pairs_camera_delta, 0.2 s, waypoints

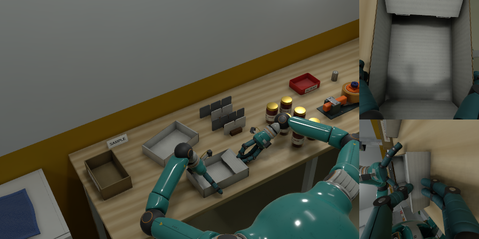R 269 164 1932, -74 67 4, 47 48 74, 15, tips 0 -21 147, 12 11 146, -12 12 146. L 123 244 1890, 46 51 73, 48 55 -69, 126, tips 0 102 125, 12 -103 128, -12 -102 129. Camera 1444, -6 -75 -65

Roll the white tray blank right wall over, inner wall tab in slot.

R: position x=-1 y=+10 z=+7 rotation rx=+0.1 ry=+1.0 rz=-1.3 grip=-15 thumb thumb_x=+0 thumb_y=+22 thumb_z=-7 index index_x=+0 index_y=+0 index_z=+0 middle middle_x=+0 middle_y=+0 middle_z=+0 | L: position x=+1 y=+13 z=+12 rotation rx=+0.3 ry=+0.1 rz=-0.5 thumb thumb_x=+0 thumb_y=-9 thumb_z=+7 index index_x=+0 index_y=+1 index_z=+0 middle middle_x=+0 middle_y=+3 middle_z=+3
